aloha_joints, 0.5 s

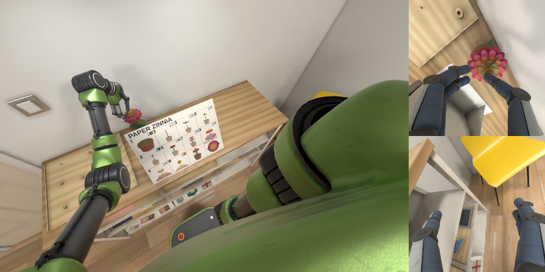R joints 97 -18 93 78 -70 33, 201 -598 800, 37 -68 -63, -92 -20 -33, 126, tips 0 -75 146, 12 74 147, -12 74 147. L joints -12 43 77 16 -85 157, 719 61 1072, -2 2 -100, 78 -62 -3, 24, tips 0 21 145, 12 -20 146, -12 -19 146. Torso joints 668. Base. Camera 93 -34 1660, 46 -25 -85, -48 -88 0
[-0.201, 0.746, 1.346, 0.283, -1.476, 2.736, 0.19, 0.000, 0.021, 0.145, 0.012, -0.020, 0.146, -0.012, -0.019, 0.146, 1.690, -0.315, 1.629, 1.364, -1.219, 0.576, 1.00, 0.000, -0.075, 0.146, 0.012, 0.074, 0.147, -0.012, 0.074, 0.147, 0.668, 0.000, 0.000, 0.000]

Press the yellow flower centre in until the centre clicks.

[-0.199, 0.732, 1.313, 0.285, -1.438, 2.724, 0.20, 0.000, 0.022, 0.146, 0.012, -0.019, 0.146, -0.012, -0.020, 0.147, 1.683, -0.315, 1.630, 1.363, -1.211, 0.578, 1.00, 0.000, -0.075, 0.146, 0.012, 0.074, 0.147, -0.012, 0.074, 0.147, 0.668, 0.000, 0.000, 0.000]
